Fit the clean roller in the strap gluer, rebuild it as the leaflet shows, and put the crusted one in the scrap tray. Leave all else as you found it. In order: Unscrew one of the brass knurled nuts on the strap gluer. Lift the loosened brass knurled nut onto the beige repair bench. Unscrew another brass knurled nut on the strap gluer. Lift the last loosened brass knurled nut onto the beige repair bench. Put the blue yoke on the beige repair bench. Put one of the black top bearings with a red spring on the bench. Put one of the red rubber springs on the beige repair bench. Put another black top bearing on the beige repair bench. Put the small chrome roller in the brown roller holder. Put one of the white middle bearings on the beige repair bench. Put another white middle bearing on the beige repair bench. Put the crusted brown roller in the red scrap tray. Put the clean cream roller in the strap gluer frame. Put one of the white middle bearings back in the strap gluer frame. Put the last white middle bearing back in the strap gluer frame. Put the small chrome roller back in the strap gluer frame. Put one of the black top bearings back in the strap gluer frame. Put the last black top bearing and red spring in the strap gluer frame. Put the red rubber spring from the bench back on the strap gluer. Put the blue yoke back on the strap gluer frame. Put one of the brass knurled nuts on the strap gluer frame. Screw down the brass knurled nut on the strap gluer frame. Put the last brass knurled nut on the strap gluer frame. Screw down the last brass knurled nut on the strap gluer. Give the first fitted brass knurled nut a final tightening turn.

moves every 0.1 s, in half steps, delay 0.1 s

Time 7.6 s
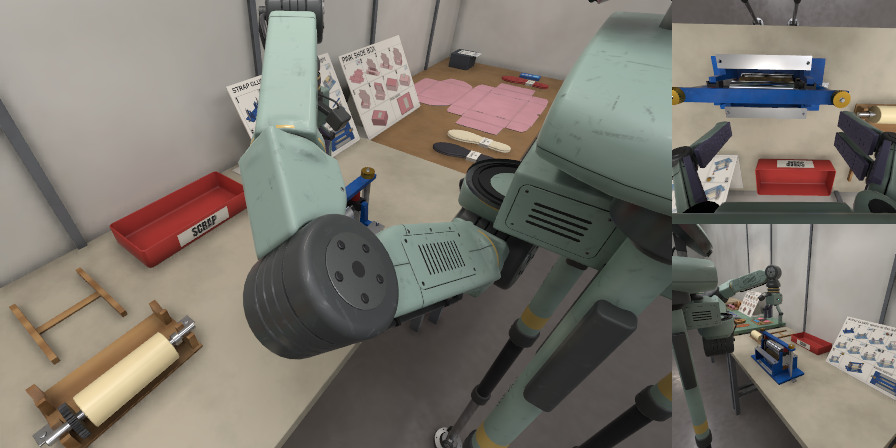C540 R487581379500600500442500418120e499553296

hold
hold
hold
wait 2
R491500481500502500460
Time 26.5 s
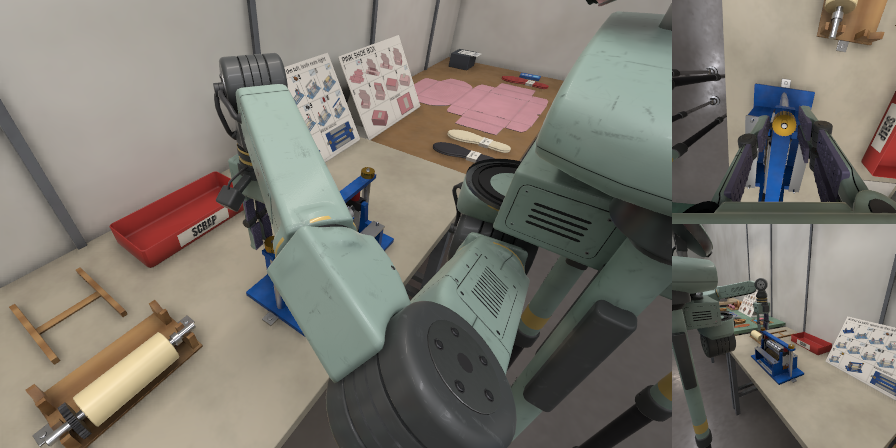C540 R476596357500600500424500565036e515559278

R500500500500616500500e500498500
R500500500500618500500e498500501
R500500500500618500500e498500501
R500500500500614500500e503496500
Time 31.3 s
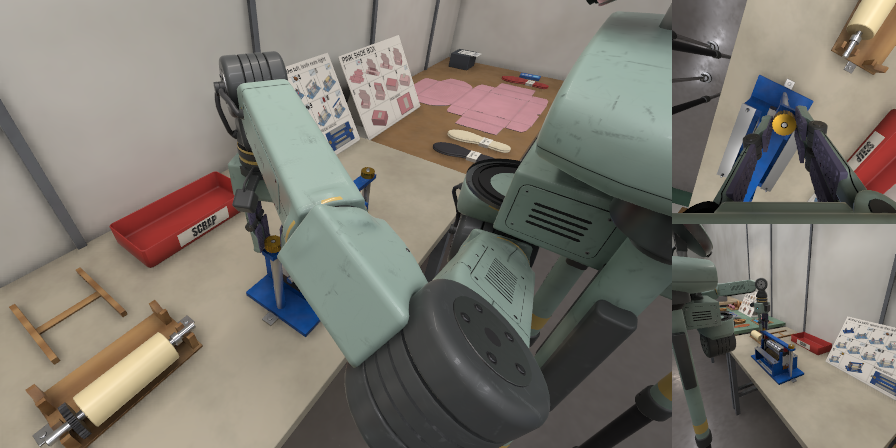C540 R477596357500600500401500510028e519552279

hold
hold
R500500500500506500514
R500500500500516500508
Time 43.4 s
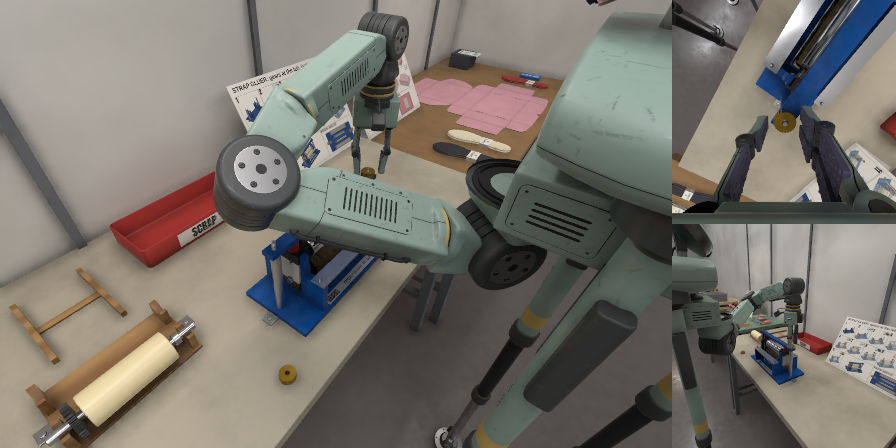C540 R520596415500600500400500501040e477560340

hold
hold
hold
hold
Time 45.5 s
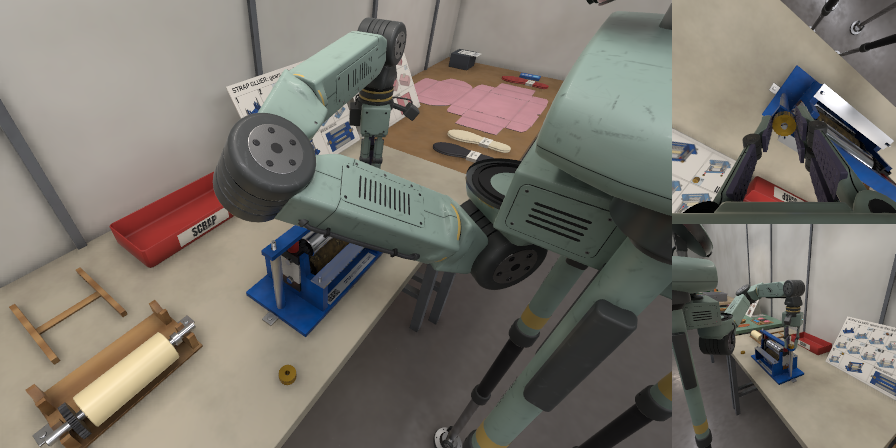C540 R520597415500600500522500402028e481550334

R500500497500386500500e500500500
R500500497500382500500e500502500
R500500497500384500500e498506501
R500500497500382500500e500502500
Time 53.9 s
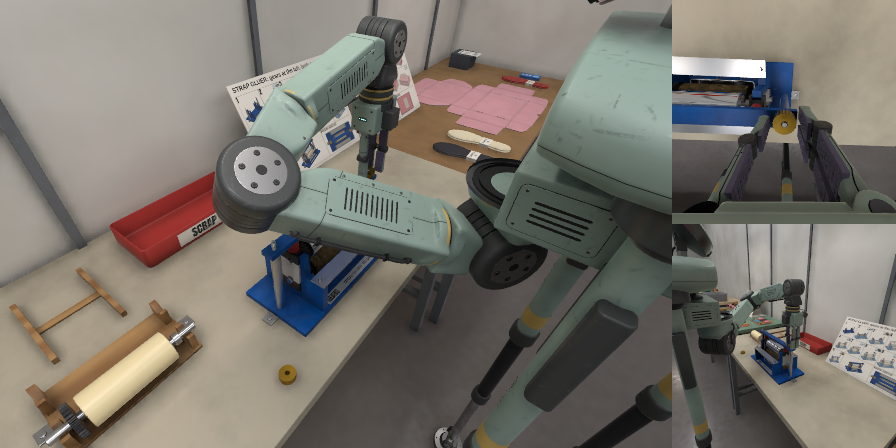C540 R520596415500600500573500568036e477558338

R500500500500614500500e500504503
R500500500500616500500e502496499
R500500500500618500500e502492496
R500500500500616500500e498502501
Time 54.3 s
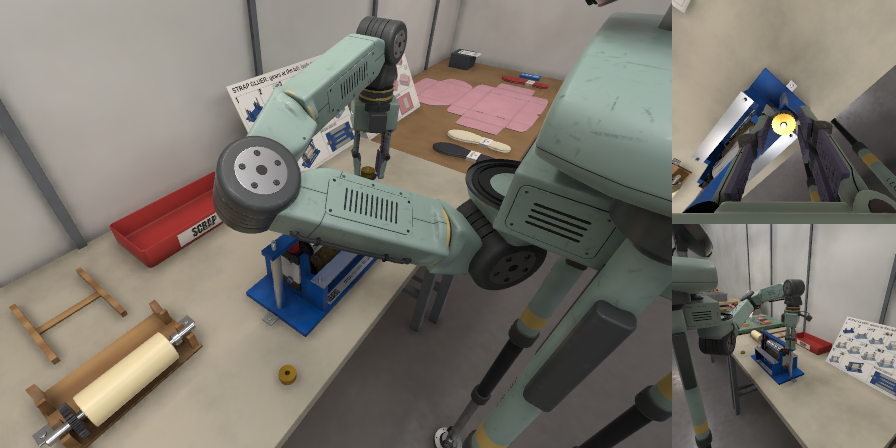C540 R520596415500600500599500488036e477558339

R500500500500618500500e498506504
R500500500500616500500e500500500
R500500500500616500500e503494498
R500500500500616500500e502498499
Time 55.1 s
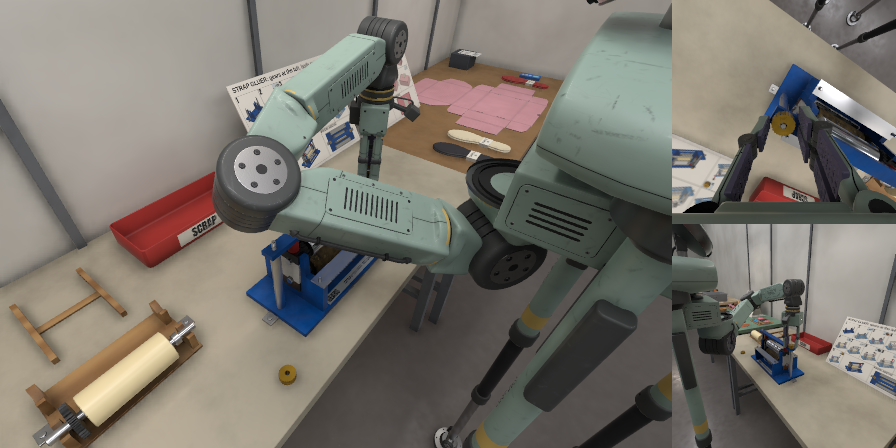C540 R520596415500600500468500405036e477559339

R500500500499616498500e504490495
R500500500500616500500e498502501
R500500500500618500500e495512506
R500500500500612500484e494516509
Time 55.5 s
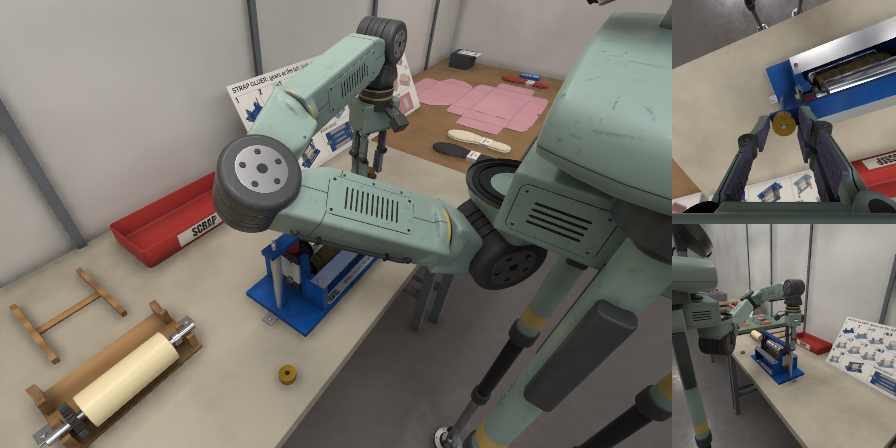C540 R520596415500600500407500464036e477560339

R500500500500572500500
R500500500500522500500
R500500500500460500500e513468483
R500500500500408500500
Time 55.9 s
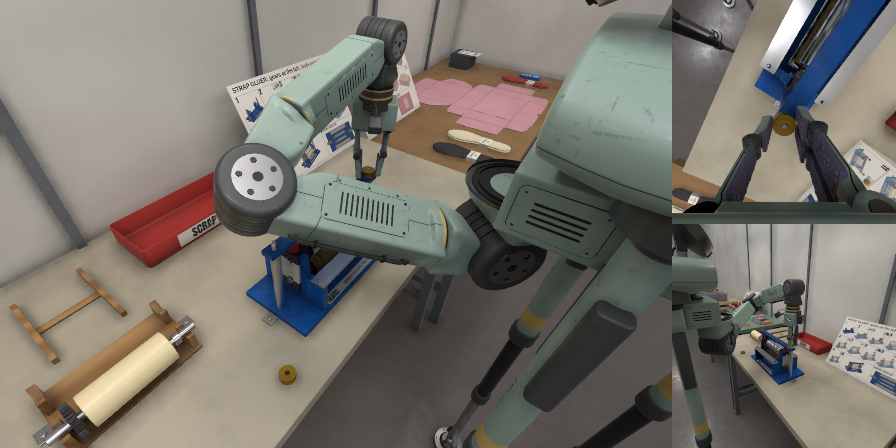C540 R520596415500600500400500501029e477559339

R500500500500386500500
R500500500500382500500e524454478
R500500500500380500500e511480492
R500500500498382501500e501498502
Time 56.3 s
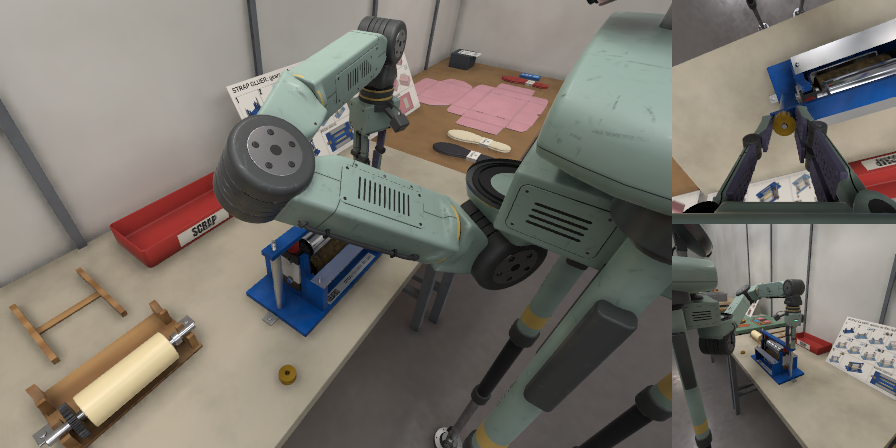C540 R520596415500600500433500426028e482550334

R500500500498380501500e503492498
R499500498500382500500e505492496
R499500498500382500500e502496499
R499500498500384500500e498504501
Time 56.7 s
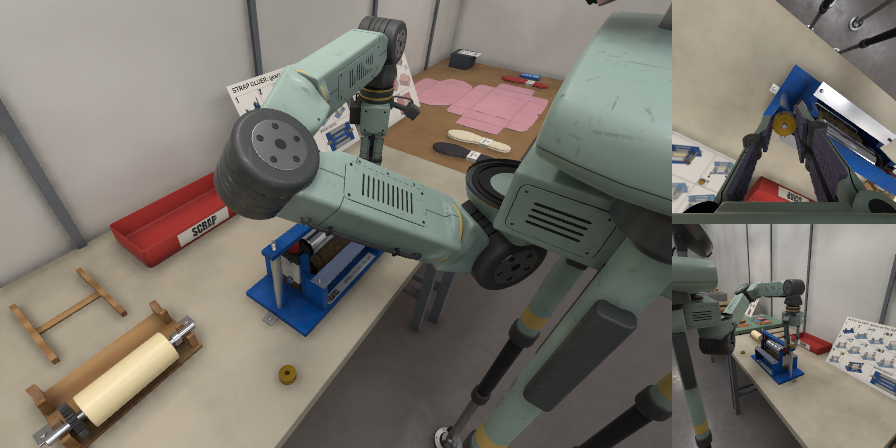C540 R520596415500600500517500401028e482549334

R500500497500382500500e498506501
R500500497500380500500e498504501
R500500497500384500500e498502501
R500500497500382500500e500500500
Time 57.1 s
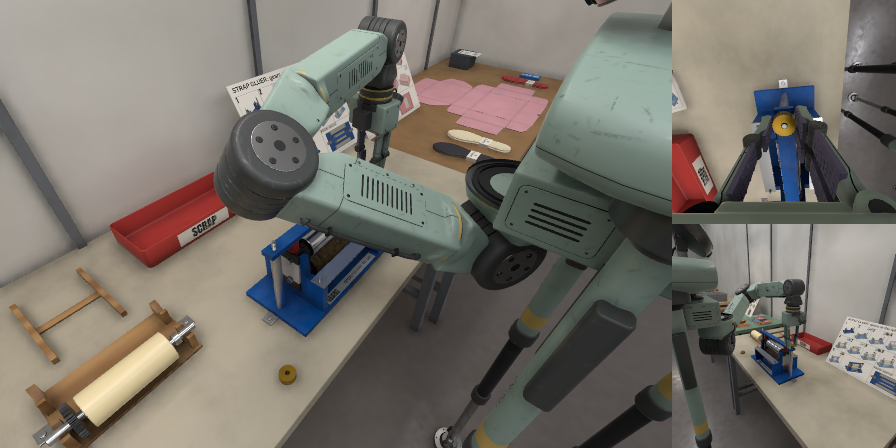C540 R519596415500600501588500452028e482549334

R500500497500382500500e502500499
R500500497500382500500e500500500
R502500496499382498500e498504501
R503500498499380498500e502496499
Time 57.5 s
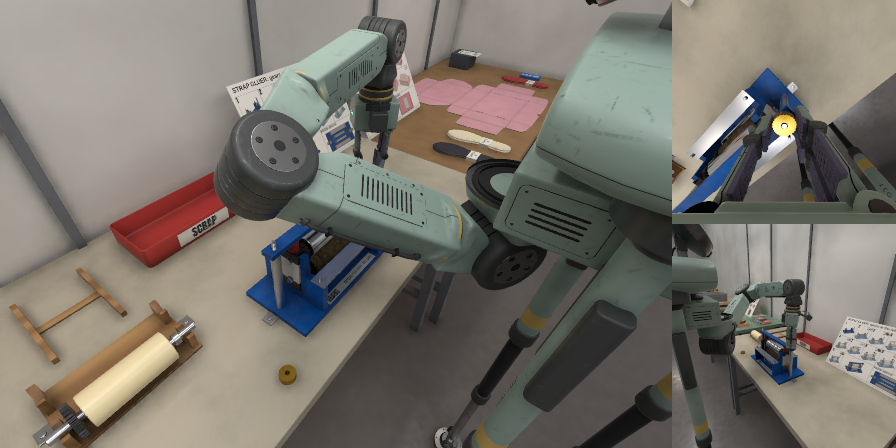C540 R519596415500600501588500548028e482549334

R503500498500380500500e503494498
R503500498500382500500e502498499
R502500499499382498500e500500500
R502500499499382498500e500500500
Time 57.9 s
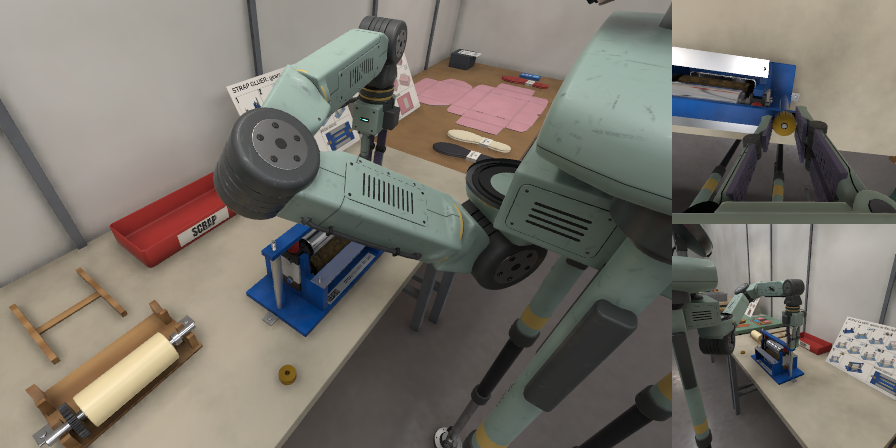C540 R519596415499600500527500596028e482548334

R502500499500384500500e498502501
R502500499500392500500e510484493
R502500499500432500500
R502500499500476500500
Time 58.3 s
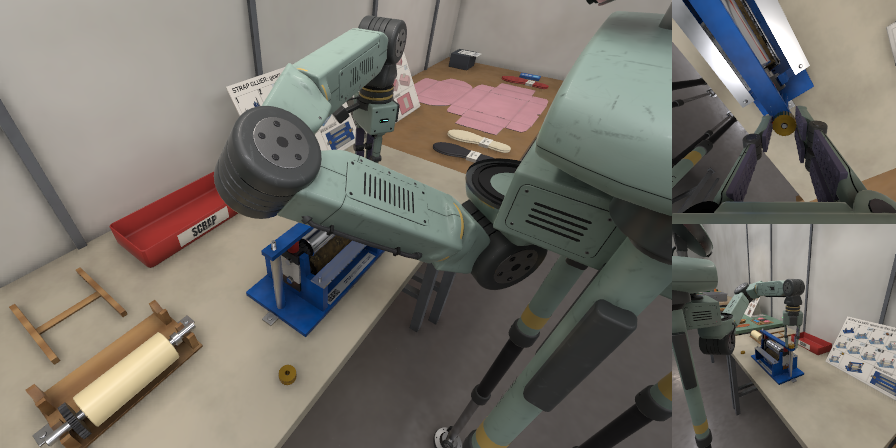C540 R519596415500600500449500586028e484545332

hold
hold
R502500499500506500514
R502500499500518500508
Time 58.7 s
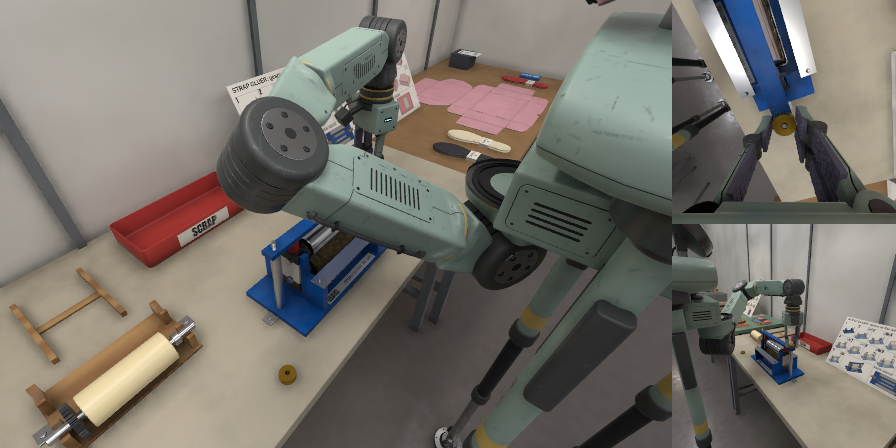C540 R519596415500600500445500583028e484545332

R502500499500556500500
R500500500500596500500e466562527
R498500501499614498500
R500500503499616498500e479544525
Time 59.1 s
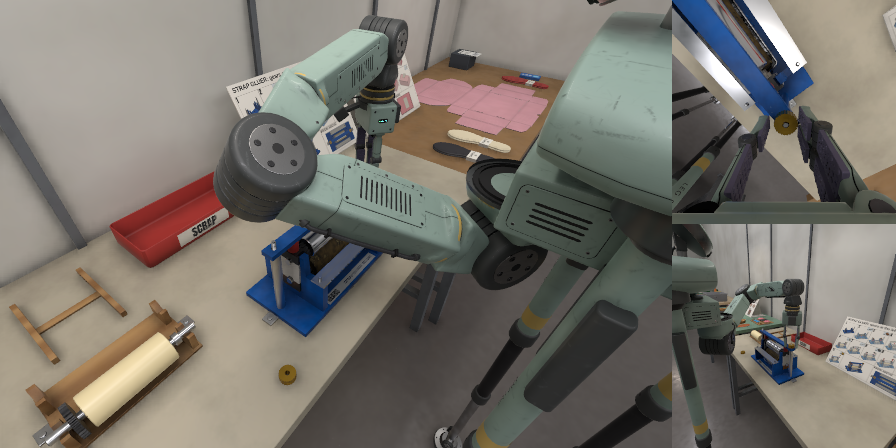C540 R520596415500600500493500600036e478556337

R501500502500618500500e491518511
R500500500501614502500e498504504
R499500498500614500500e500500500
R500500500500616500500e500500500
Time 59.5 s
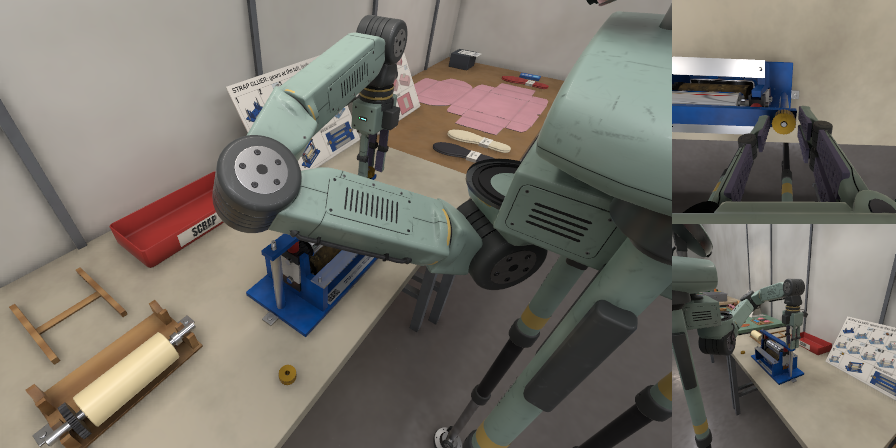C540 R520596415500600500573500568036e477559339

R500500500500616500500e500498500
R500500500500614500500e502496499
R500500500500616500500e503494498
R500500500500618500500e498504501
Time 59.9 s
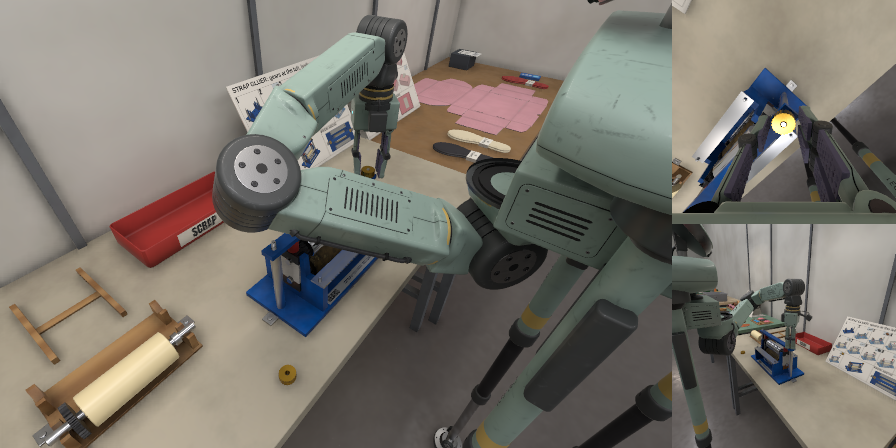C540 R520596415500600500599500487036e478558339

R500500500500614500500e497506502
R500500500500614500500e502496499
R500500500500616500500e504492495
R500500500500614500500e498504501
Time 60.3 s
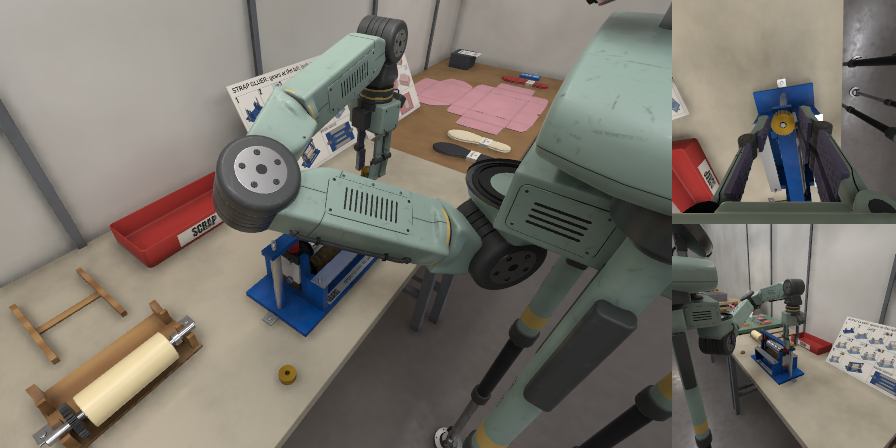C540 R520596415500600500553500415036e478558339

R500500500500616500500e498506504
R501500502500616500500e500500500
R501500502500616500500e503492498
R500500500499614498500e500498500
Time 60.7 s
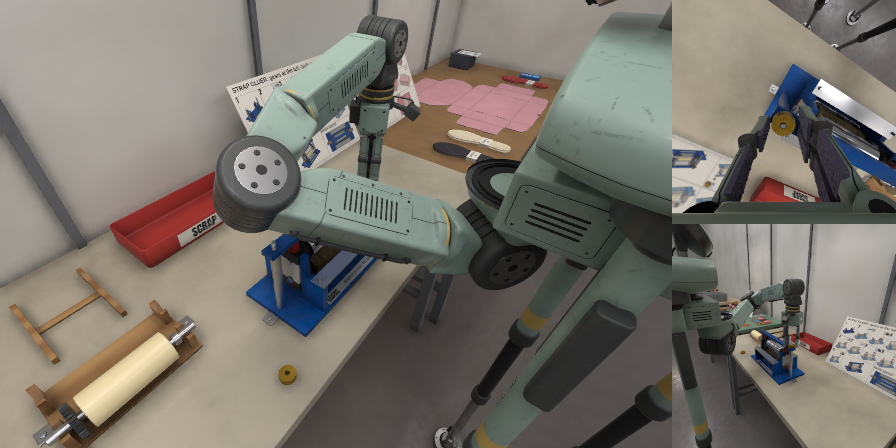C540 R520596415500600500468500405036e477558339

R499500498499616498500e500500500
R500500500500614500500e500500500
R500500500500616500500e498504501
R500500500500610500484
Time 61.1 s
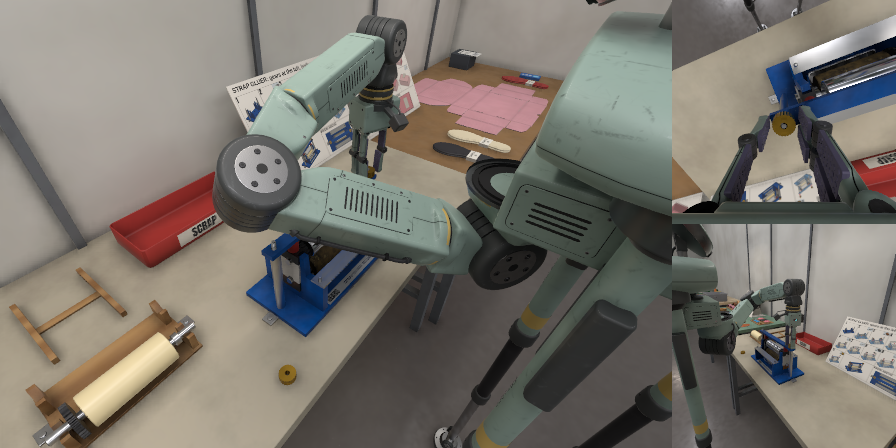C540 R520596415500600500403500476036e477559339

R500500500500570500500e489528515
R500502500500522500500
R500500500500460500500
R500500500500408500500
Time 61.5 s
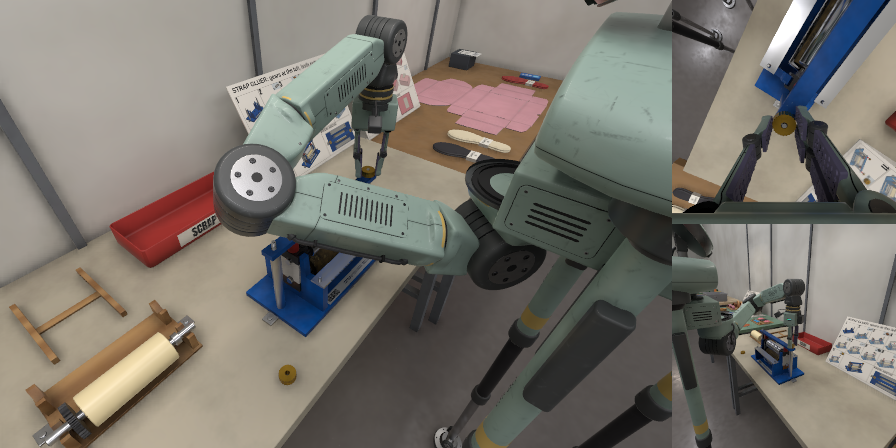C540 R520596415500600500400500502028e476561340

R500500500500384500500e533428464
R500500500500382500500e534434468
R500500500498382501500e518464484
R500500500500382500490e505492496
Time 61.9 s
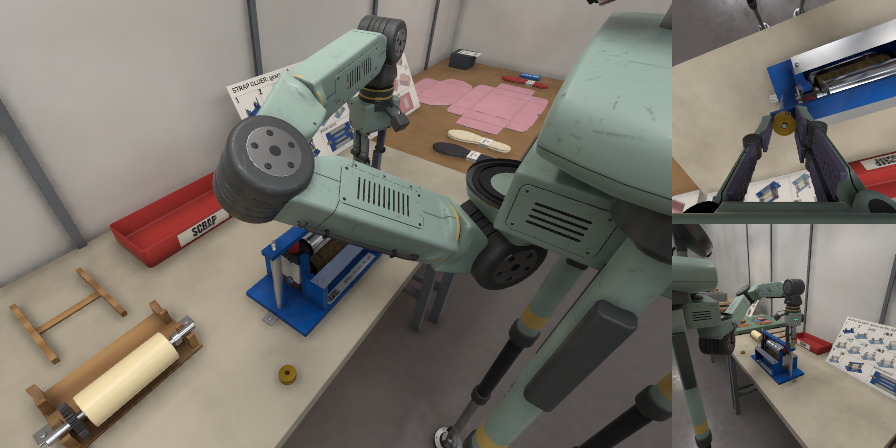C540 R520596415500600500433500425028e482549334

R499500498500382500500e500500500
R499500498498384501500e497504502
R499500498500382500500e497506502
R500500497500382500500e498504501
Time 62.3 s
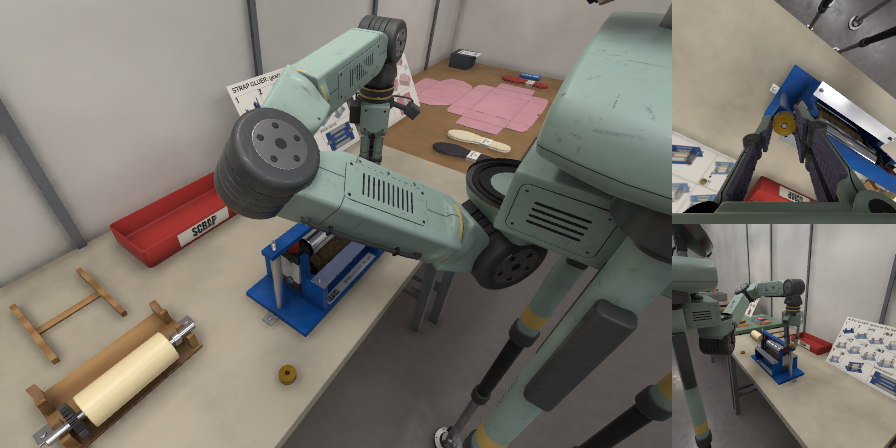C540 R520596415500600500517500401028e482549334

R500500497500382500500e501500502
R500500497500384500500e500500500
R500500497500382500500e500500500
R500500497499380498500e500500500
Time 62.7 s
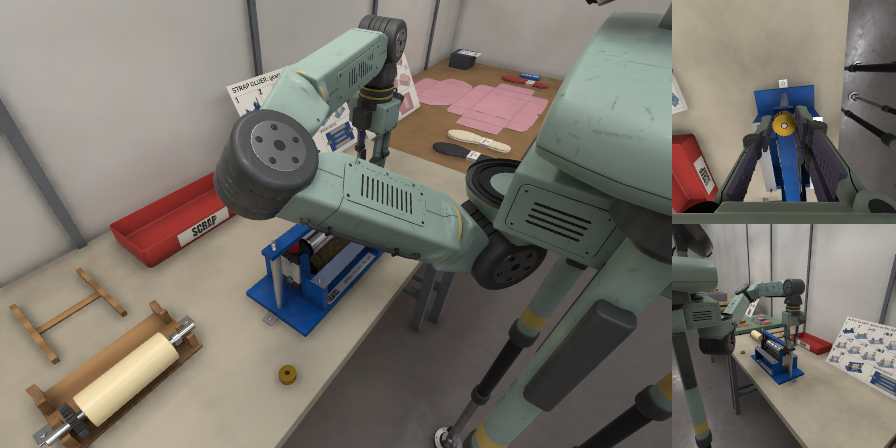C540 R519596415500600501587500451028e482549334

R500500497499382498500e500502500
R500500497500380500500e502498499
R500500497500380500500e503498498
R503500498500384500500e502498499
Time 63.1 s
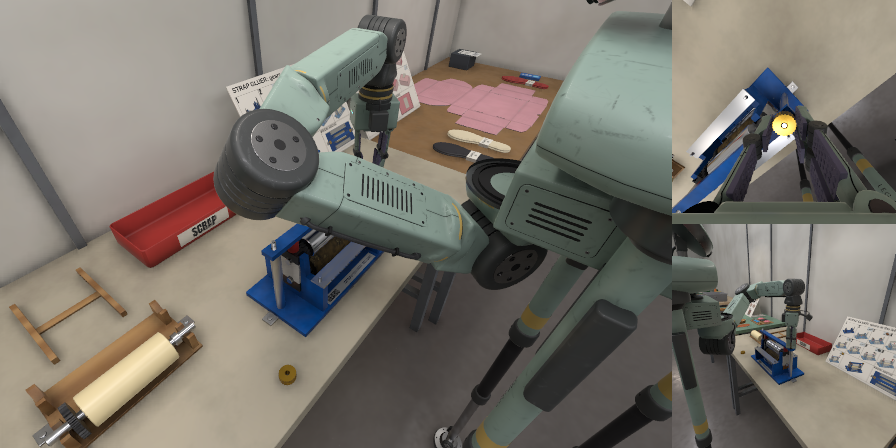C540 R519596415500600500593500538028e482548334

R503500498500380500500e502498499
R503500498499382498500e500498500
R502500499499382498500e498502501
R502500499500384500500e497506502
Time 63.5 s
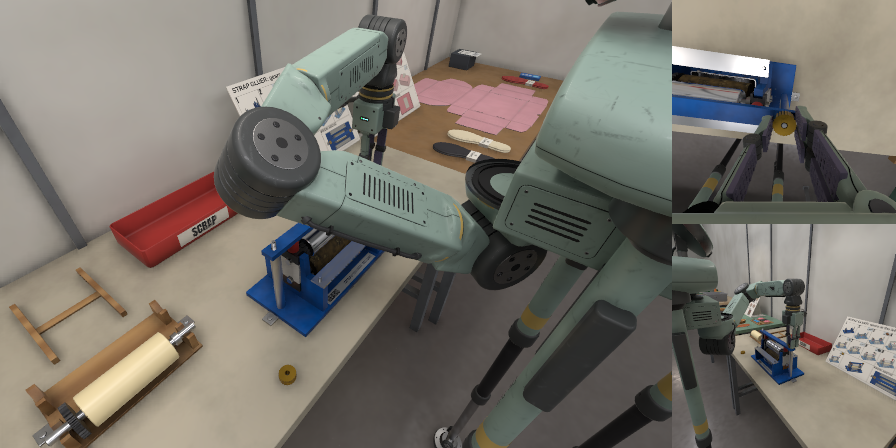C540 R519596415500600500528500596028e482548334

R502500499500380500500e497506502
R502500499500388500500e506488495
R502500499500434500500
R502500499500476500500
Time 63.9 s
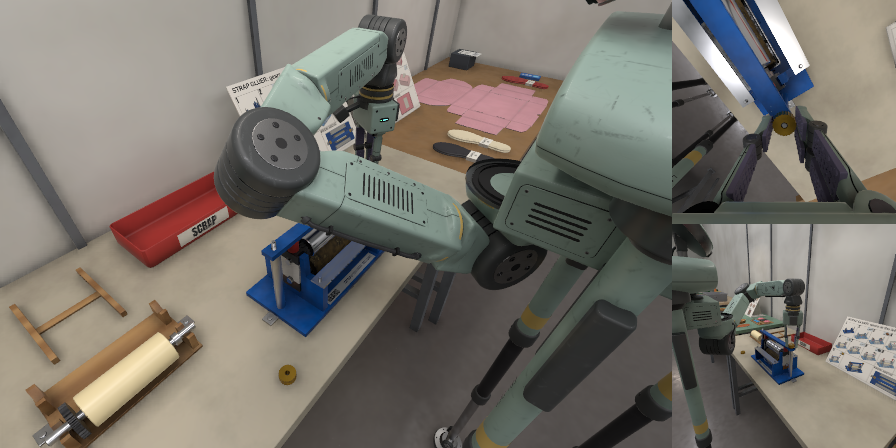C540 R519596415500600500448500586028e484546333

hold
hold
R502500499500506500515
R502500499500518500508
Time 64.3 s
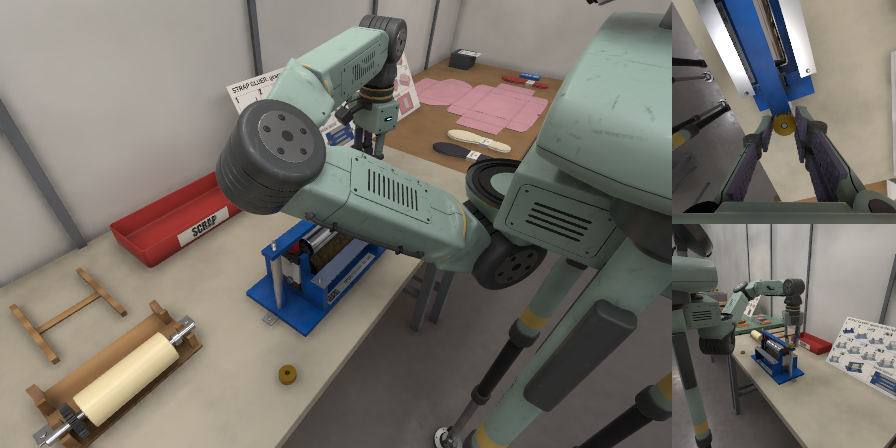C540 R519596415500600500444500583028e484546333

R502500499500558500500
R500500500500596500500e467562529
R498500501500612500500
R498500501500616500500e482540523
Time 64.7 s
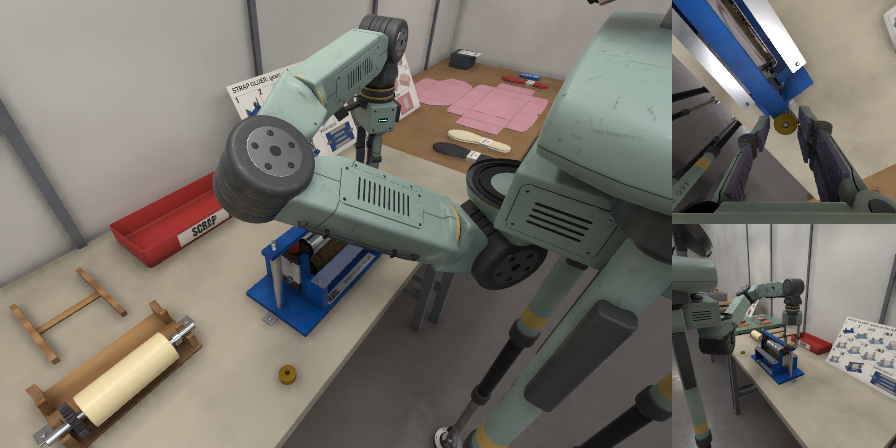C540 R519596415500600500505500600036e478557338

R501500502500614500500e496508508
R500500500500618500500e501498502
R500502500500618500500e502498499
R500500500500614500500e500504503
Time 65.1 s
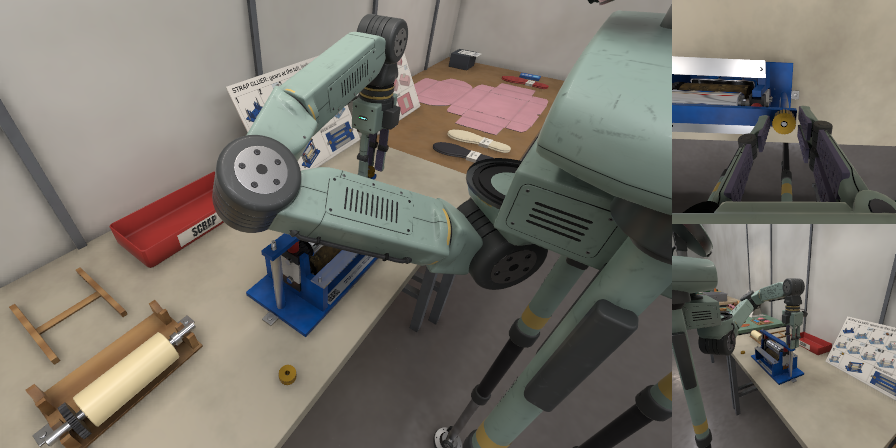C540 R520596415500600500573500569036e477558339

R500500500500616500500e500502503
R500500500500616500500e502496499
R500500500500618500500e503492498
R500500500500614500500e498502501
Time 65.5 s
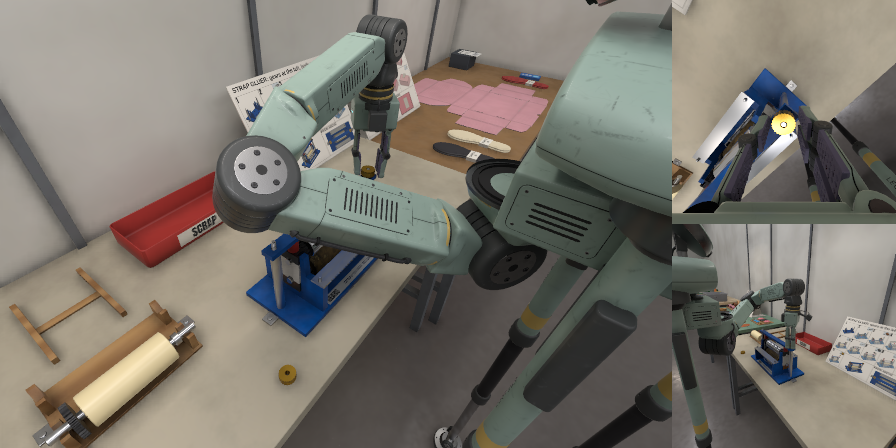C540 R520596415500600500599500486036e477558339

R500500500500614500500e498506504
R500500500500614500500e500500500
R500500500500616500500e503494498
R500500500500618500500e501498502
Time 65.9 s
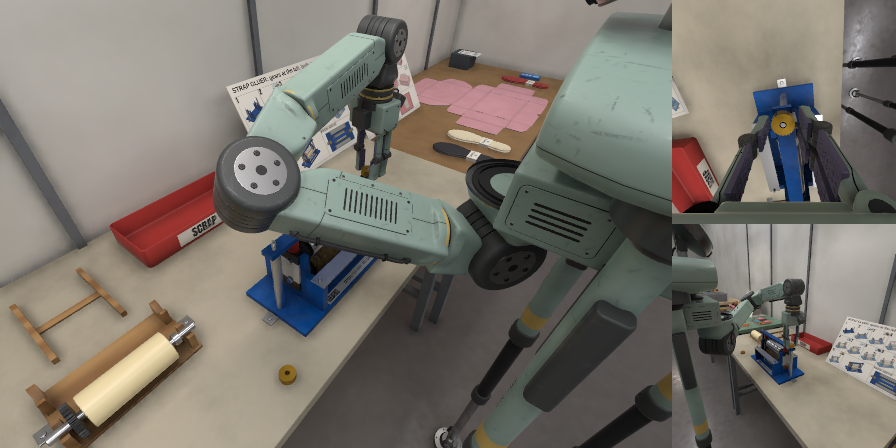C540 R520596415500600500554500416036e477558339

R500500500500618500500e500500500
R500500500500618500500e500500500
R500500500500616500500e498504501
R500500500500618500500e498504501
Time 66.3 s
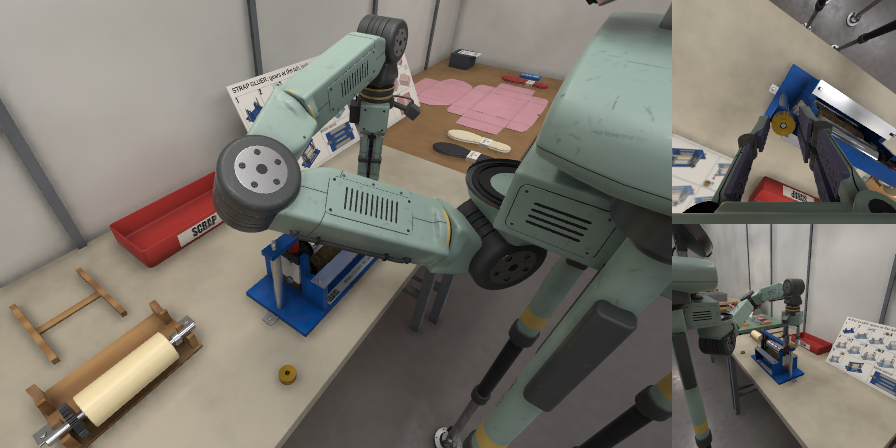C540 R520596415500600500467500405036e477559339

R500500500500614500500e503494498
R500500500500616500500e503492498
R500500500500616500500e497508507
R500500500500608500484e497508507
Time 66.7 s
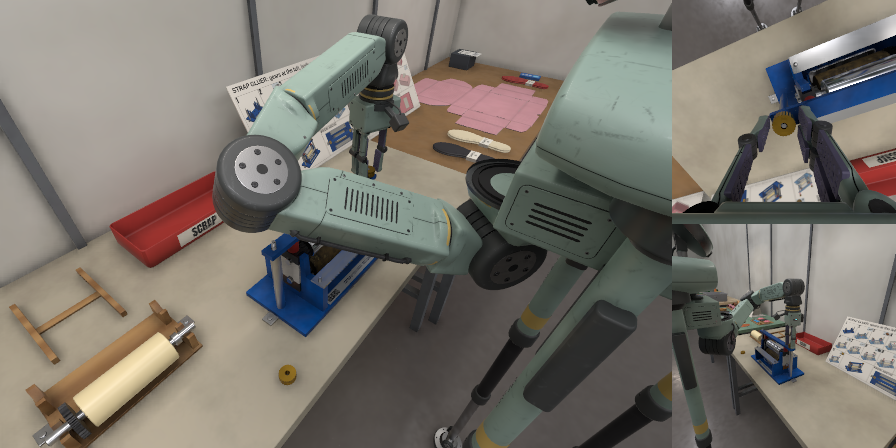C540 R520596415500600500403500475036e477559339

R500500500500572500500e501500502
R500500500500522500500
R500500500500460500500
R501500502500406500500e526442471
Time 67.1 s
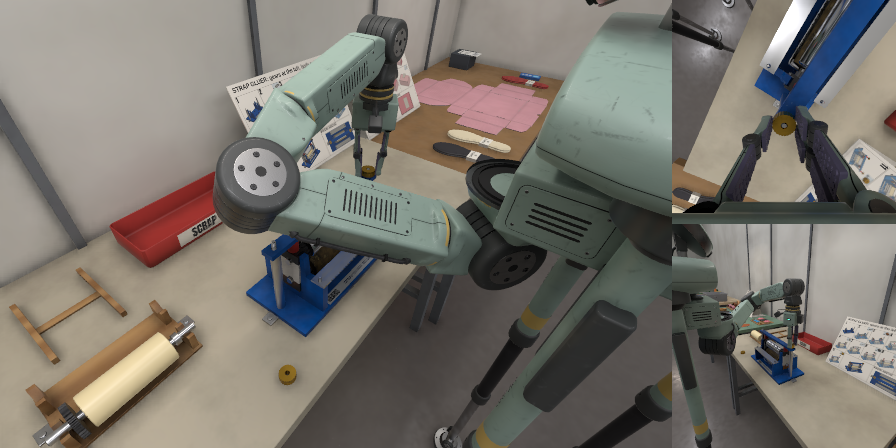C540 R519596415500600500400500502029e478557338

R500500500500386500500
R500500500500382500500e521460482
R500500500500382500500e505490496
R500500500500380500500e498502501
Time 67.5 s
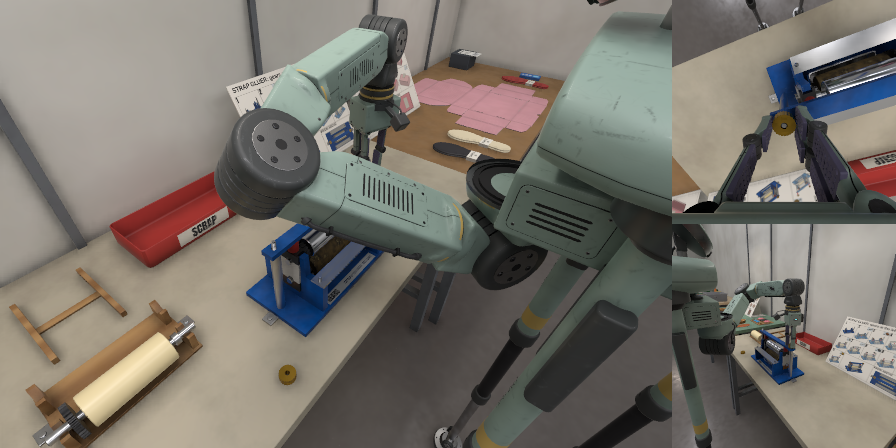C540 R520596415500600500433500426028e482548334

R500500500500380500500e497506502
R500500500500380500500e498504501
R499500498500382500500e500500500
R499500498500382500500e500500497
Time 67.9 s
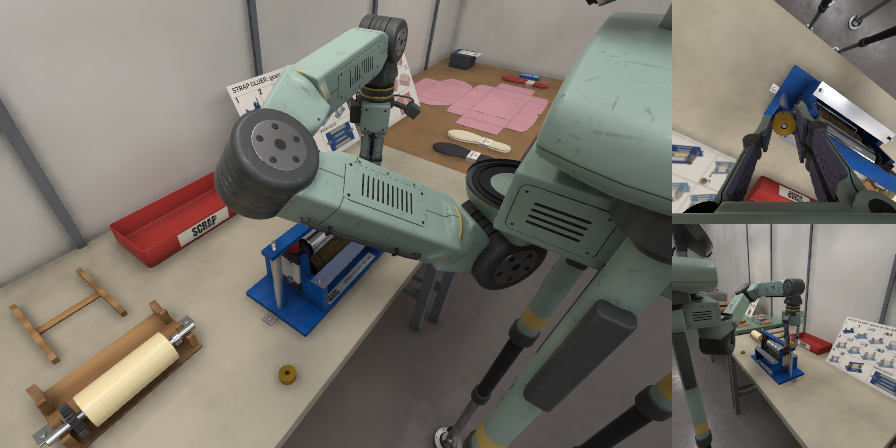C540 R520595415500600500527500404028e482549334

R499500498500382500500e500500497
R499500498500382500500e499500498
R500500497500380500500e499502498
R500500497500384500500e497506500
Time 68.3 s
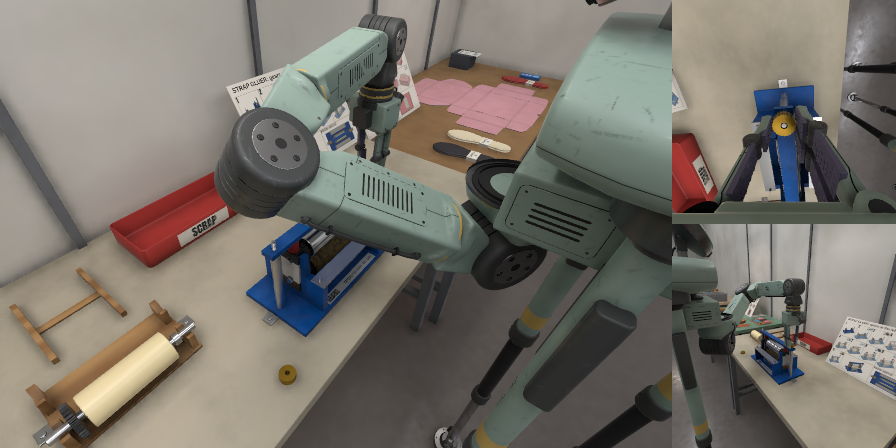C540 R519595416500600500588500452028e482549334

R500500497500384500500e497506500
R500500497500382500500e498502501
R500500497500382500500e500500500
R502500496499382498500e506492495
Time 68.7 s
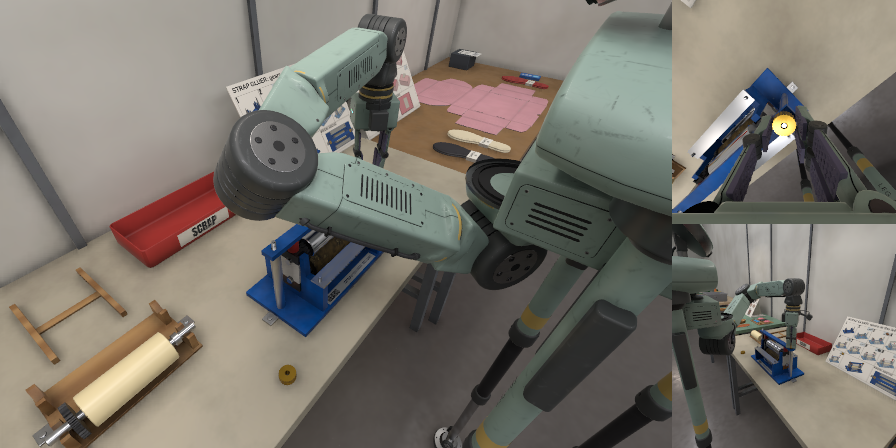C540 R519595415500600501592500539028e482549334

R502500496499384498500e506490495
R502500496500384500500e502498499
R502500499500382500500e497504502
R502500499499384498500e498504504
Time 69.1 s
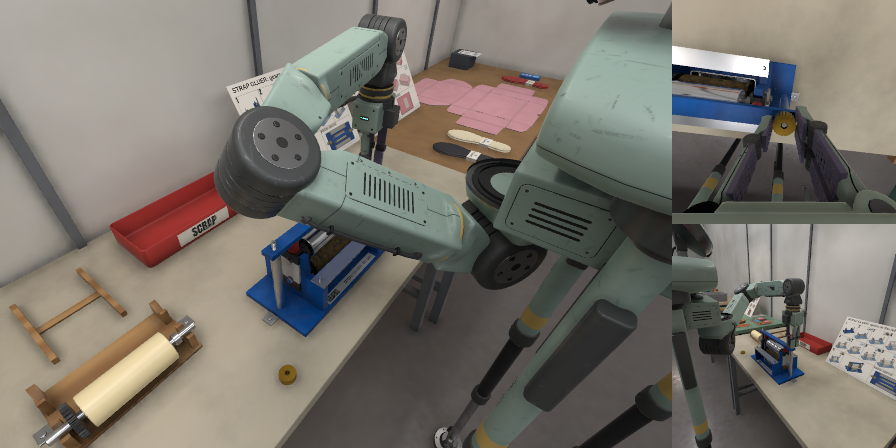C540 R519595415499600501527499596028e482548334

R502500499499382498500e506490498
R502500499500392500500e506490495
R502496499500432500500e502496499
R502494499
